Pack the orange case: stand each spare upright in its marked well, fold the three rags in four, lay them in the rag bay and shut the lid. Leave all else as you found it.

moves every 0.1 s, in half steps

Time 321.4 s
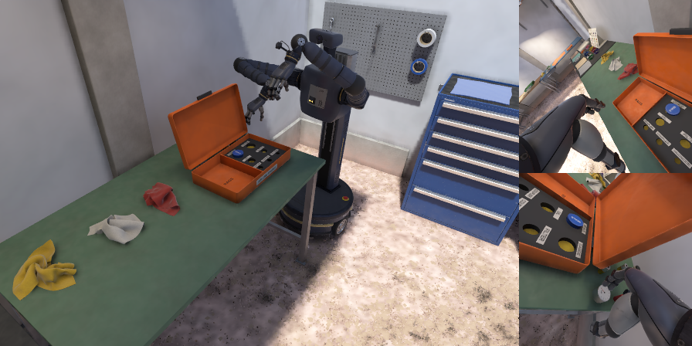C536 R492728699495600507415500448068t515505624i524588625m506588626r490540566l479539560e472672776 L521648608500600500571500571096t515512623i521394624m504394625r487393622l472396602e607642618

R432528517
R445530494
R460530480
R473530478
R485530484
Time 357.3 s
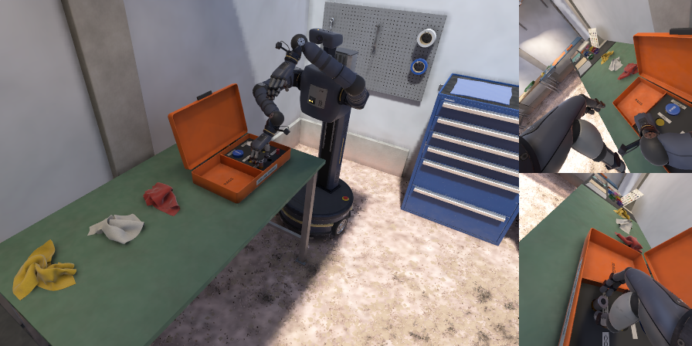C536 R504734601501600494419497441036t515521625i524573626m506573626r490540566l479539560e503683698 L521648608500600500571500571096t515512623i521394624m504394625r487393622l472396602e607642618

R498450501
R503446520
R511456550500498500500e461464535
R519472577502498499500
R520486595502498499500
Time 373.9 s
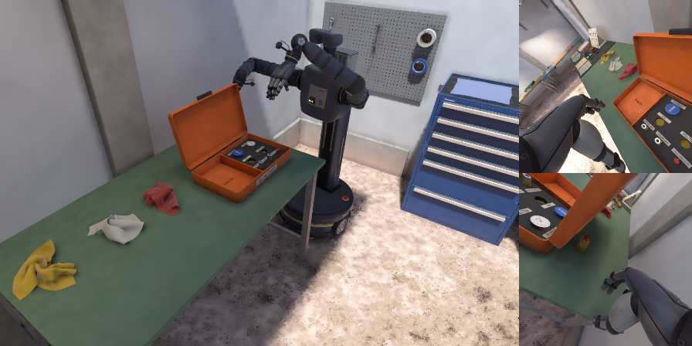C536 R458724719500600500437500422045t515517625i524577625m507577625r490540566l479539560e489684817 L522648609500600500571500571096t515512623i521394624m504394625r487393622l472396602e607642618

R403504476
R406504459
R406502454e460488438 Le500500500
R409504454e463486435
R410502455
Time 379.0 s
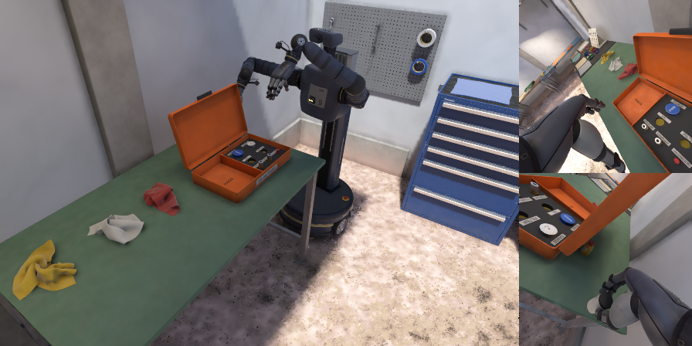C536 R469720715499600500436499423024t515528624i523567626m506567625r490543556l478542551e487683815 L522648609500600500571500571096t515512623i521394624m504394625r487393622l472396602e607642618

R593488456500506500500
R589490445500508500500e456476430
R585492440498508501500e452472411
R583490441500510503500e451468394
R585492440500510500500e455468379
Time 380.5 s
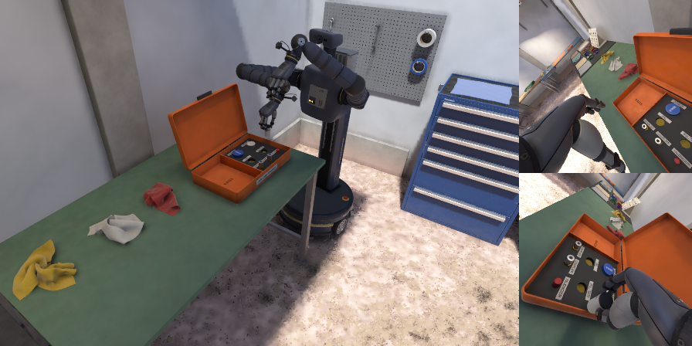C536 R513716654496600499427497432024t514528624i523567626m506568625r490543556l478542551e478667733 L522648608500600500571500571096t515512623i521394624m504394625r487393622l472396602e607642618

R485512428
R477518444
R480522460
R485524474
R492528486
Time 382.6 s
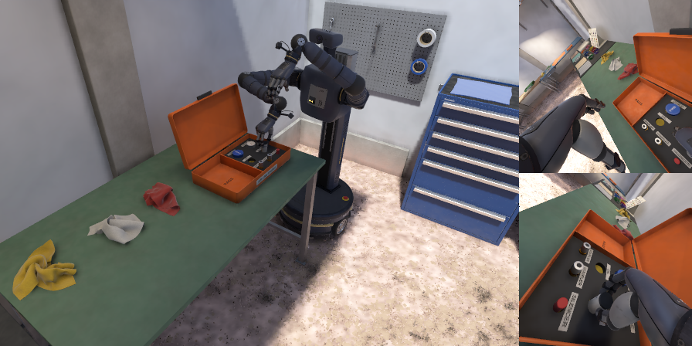C536 R509732640496600499427496432024t514528624i523567626m506568625r490543556l478542551e481677724 L521648608500600500571500571096t515512623i521394624m504394625r487393622l472396602e607642618

R500512500
R500512500
R500508500
hold
Rt501511498i499493498
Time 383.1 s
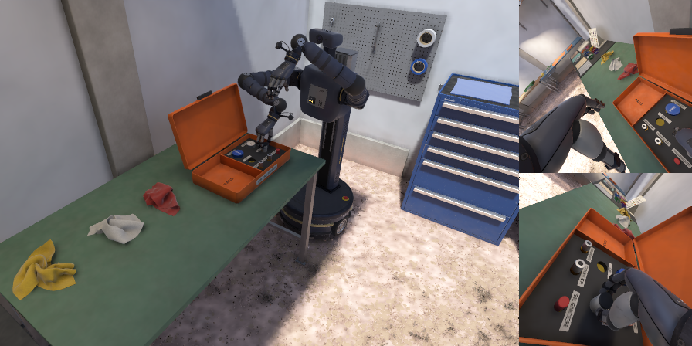C536 R509734640496600499427496432024t514528624i523567626m506568625r490543556l478542551e481678723 L521648608500600500571500571096t515512623i521394624m504394625r487393622l472396602e607642618

hold
Rt501508498i500495498m500495498
Rt500503499i500499500m500499500
Rt500500499i500501500m500501500
Rt500499499i500503500m500503500
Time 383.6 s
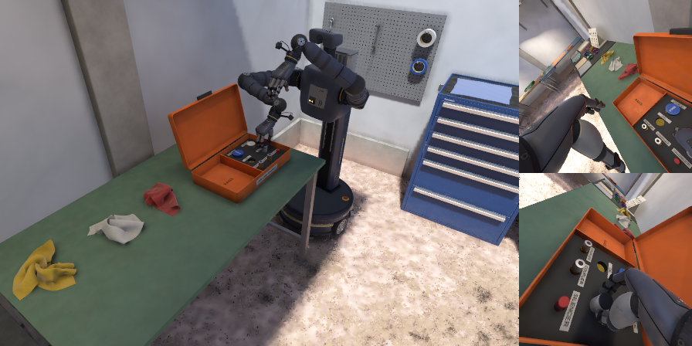C536 R509734640496600499427496432027t514526624i524568625m506568625r490543556l478542551e481678723 L521648608500600500571500571096t515512623i521394624m504394625r487393622l472396602e607642618

Rt500497500i500504500m500504500
Rt500496500i500505500m500504500
Rt501493500i500506500m500505500r500498504l501498502
Ri500504500r500499504l501498506
Rr500498507l500499504
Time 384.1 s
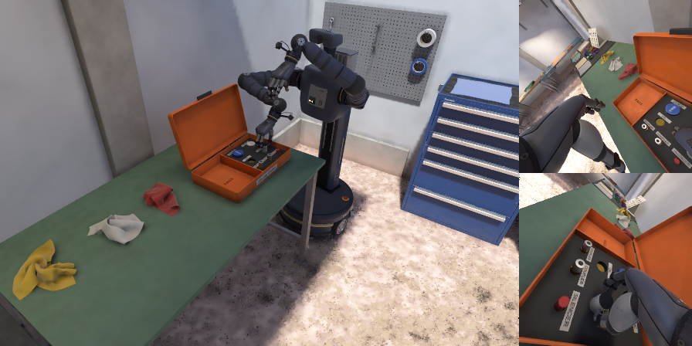C536 R509734640496600499427496432041t515519624i524575625m506575625r490541560l479540555e481678723 L521648608500600500571500571096t515512623i521394624m504394625r487393622l472396602e607642618

Rl500500502
Rr500501503l500500502
Rr500500502
Rr500500502
Rl500500502
Rr500500501
R500498500l501500501
R500490500l501500501
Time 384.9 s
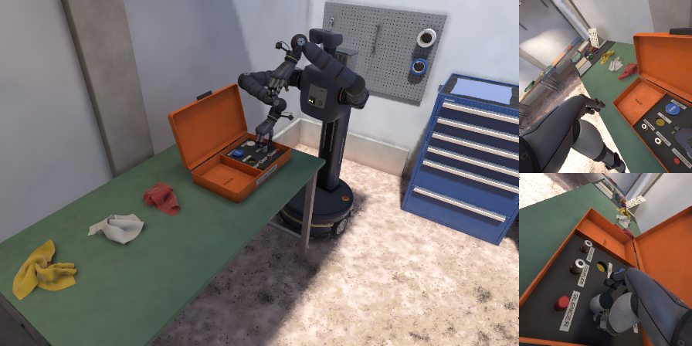C536 R509734640496600499427496432042t515519624i524575625m506575625r490541566l478540559e481678723 L521648608500600500571500571096t515512623i521394624m504394625r487393622l472396602e607642618

R500476500
R501460502
R502448509
R505454539499496496500e485472537
R508464570497494492500
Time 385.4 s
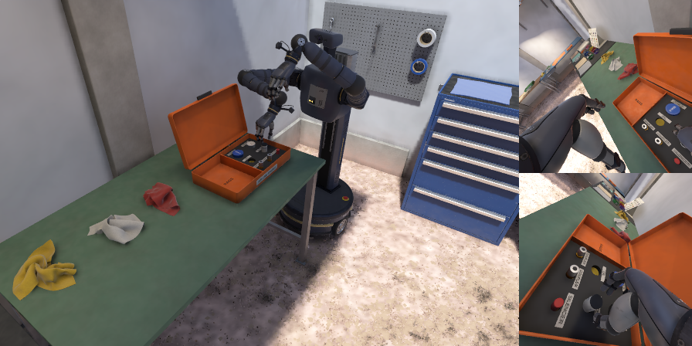C536 R509724644497600498428497431042t515519624i524575625m506575625r490541566l479539560e480673727 L522648608500600500571500571096t515512623i521394624m504394625r487393622l472396602e607642618

R508476590495494491500
R510486598496494488500
R505492602496494488500
R497496601494492489500e477510611
R492500597494492489500e483510622
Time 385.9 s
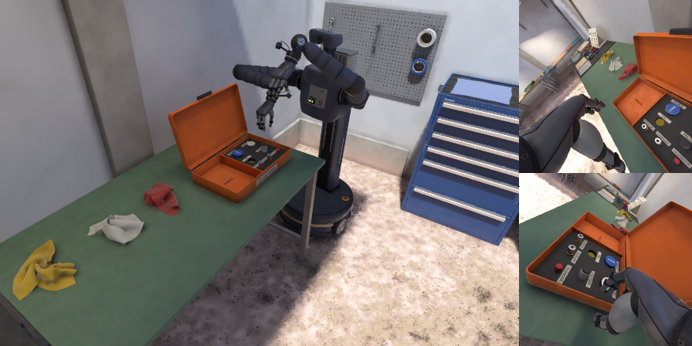C536 R511720669506600493432499427042t515519624i524575625m506575625r490541566l479539560e471674752 L522648608500600500571500571096t515512623i521394624m504394625r487393622l472396602e607642618

R489500591494494489500
R489500581494496492500
R490500569495496494500
R491500555497496492500
R492500542498496494500
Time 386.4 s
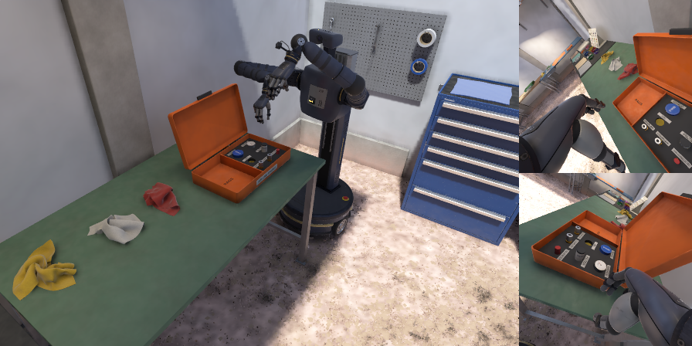C536 R508720689514598488435500424042t515519624i524575625m506575625r490541566l479539560e472678781 L521648609500600500571500571096t515512623i521394624m504394625r487393622l472396602e607643619

R495500524
R499500508
R500500500
hold
hold
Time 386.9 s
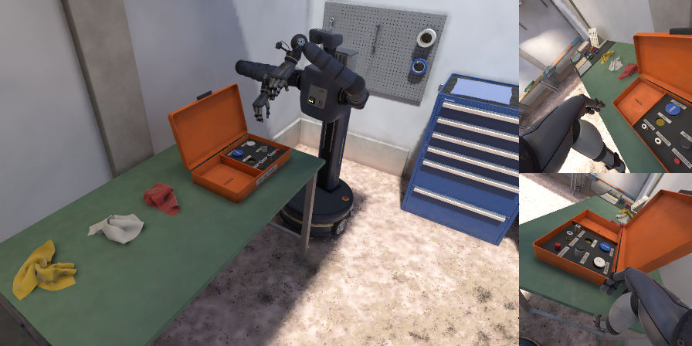C536 R508720692515598488436500423042t515519624i524575625m506575625r490541566l479539560e473679786 L521648608500600500571500571096t515512623i521394624m504394625r487393622l472396602e607643619

hold
Rt500499501i500501501m500499500
Rt500493502i498509502m500491497
Rt500482501i495519501m499475479
Rt500475499i495525498m500471459
Rt500478497i494520496m501481460
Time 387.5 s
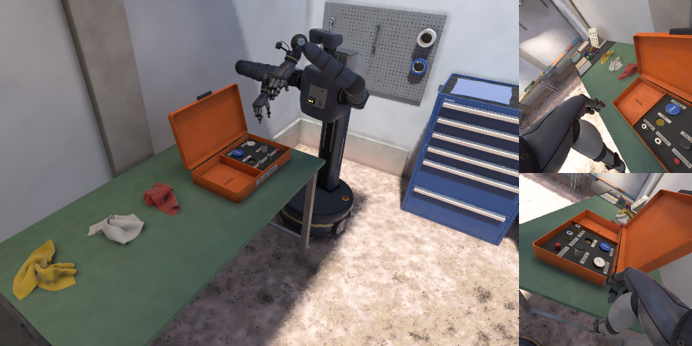C536 R508720692515598488436500423057t515501626i520596627m505549601r490541566l479539560e473679786 L521648609500600500571500571096t515512623i521394624m504394625r487393622l472396602e607642619

Rm501494477
Rm500500489
Ri499502499m500500495
hold
Rm500500499
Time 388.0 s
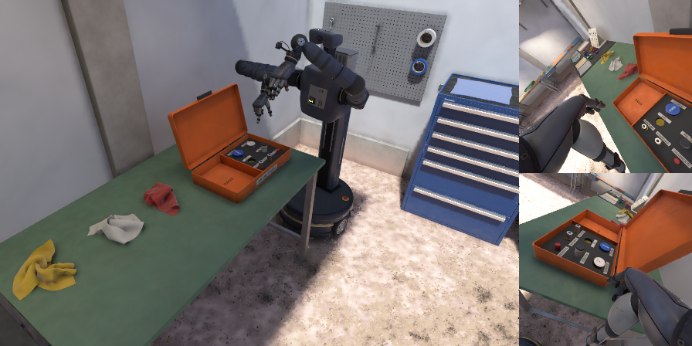C536 R508720692515598488436500423070t515488623i515604624m506543574r490541566l479539560e473679786 L521648609500600500571500571096t515512623i521394624m504394625r487393622l472396602e607642619

hold
hold
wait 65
R490502507498498497500t500511501i500494501
R481504515496498495500t500517501i500488501
R467506526494496492500t500516501i500489500
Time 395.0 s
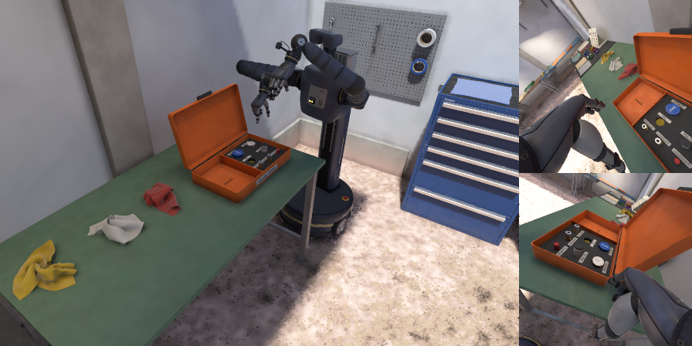C536 R505721694518597486437500423052t515502624i515593626m506543574r490541566l479539560e474680791 L521648608500600500571500571096t515512623i521394624m504394625r487393622l472396602e607643619

R453508534491494489500t500508500i500492499
R437510546489492486500t500507500i500492499
R427512553488490484500t500507500i500497500m500500499
R420516559487488483500t500503500i500497500m501500500
R415516557485488481500t500503500i500496500m501500500
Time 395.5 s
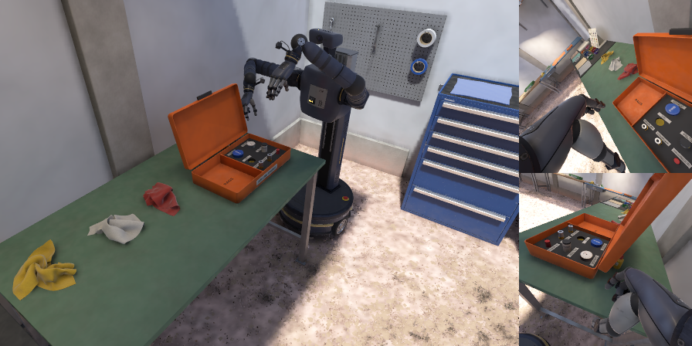C536 R487724707533592479444501417038t515511624i515585625m507543574r490541566l479539560e488685816 L522648609500600500571500571096t515512623i521394624m504394625r487393622l472396602e607643619

R410518537484488479500t500506500i500491500m500500498r500500499l500500498
R408520508485488481500t500499500i500499500m499500500r500500501l500499500
R411524475487488480500r500500501
R413524453490490480500l500500501
R420522438491490485500e441506417
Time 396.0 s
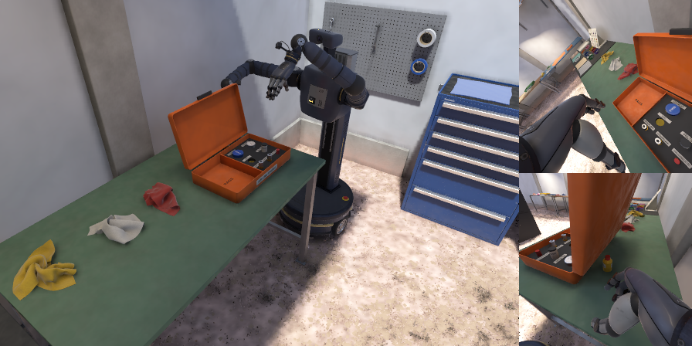C536 R464729703552581472453500412038t515511624i515583625m506543574r490540566l478539560e485687812 L521648609500600500571500571096t515512623i521394624m504394625r487393622l472396602e607643619

R426520430491492489500e445508409
R437516422495496494500e453506410
R448516416
R453510415
R459512420
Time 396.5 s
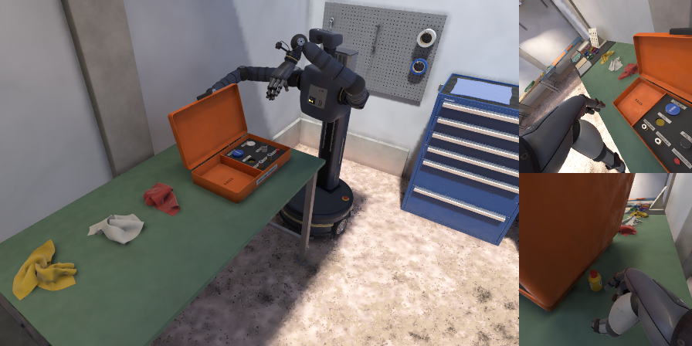C536 R449733682557577472456500410038t515510624i515583625m506543574r490541566l478539560e473689787 L521648608500600500571500571096t515512623i521394624m504394625r487393622l472396602e607642618

R467512427
R477512437
R491512449
R502512460
R508508471
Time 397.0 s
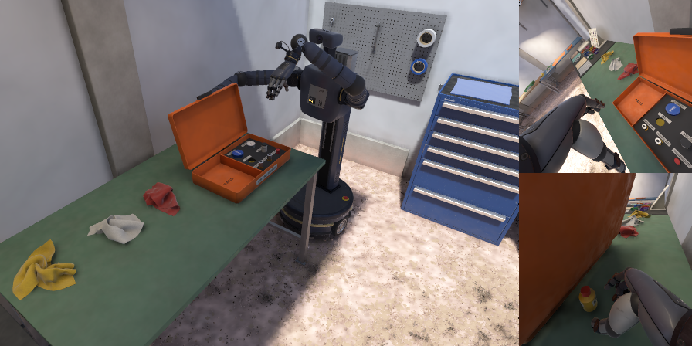C536 R445737668557577472456500410038t515510624i515583625m506543574r490541566l478539560e470692770 L521648608500600500571500571096t515512623i521394624m504394625r487393622l472396602e607642618

R508506481500502500500e500494490
hold
hold
hold
R506504495
R513508490
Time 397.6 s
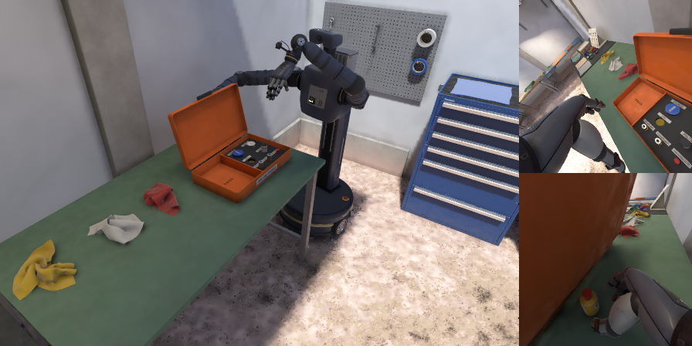C536 R446737666556577471455500411038t515510624i515583625m506543574r490541566l478539560e470692769 L521648609500600500571500571096t515512623i521394624m504394625r487393622l472396602e607642619

R519512488
R520512490
R520512487
R520512487
R517510489
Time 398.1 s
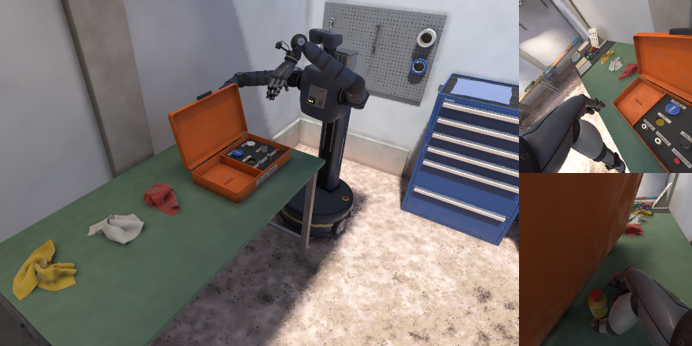C536 R451741662557577471455500411038t515510624i515583625m506543574r490541566l478539560e470693768 L521648609500600500571500571096t515512623i521394624m504394625r487393622l472396602e607642619

R514508492
hold
hold
hold
Rt500502500i500498500
Rt500507500i500494500m500500499r500500499l501500499
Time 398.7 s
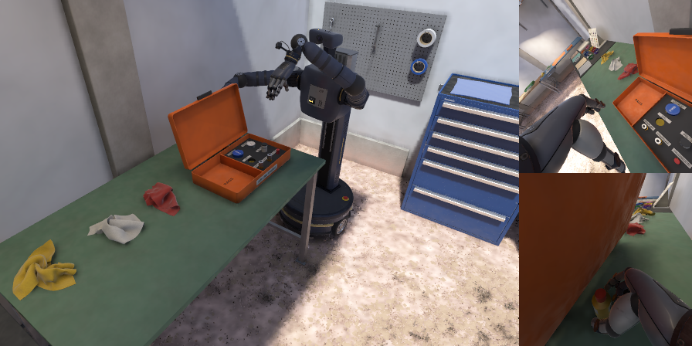C536 R453742661557577471455500411036t515511624i515582625m506543574r490541566l478539560e470693768 L521648609500600500571500571096t515512623i521394624m504394625r487393622l472396602e607643619

Rt500504500i500497500m501500500l501500500
Rt500503500i500497500
Rt500507500i500493500m500500499r500500498l500500499
Rt500501500i500498500m499500500r500500501l500500501
Rt500499500i500501500m500500501r500500501l500500501
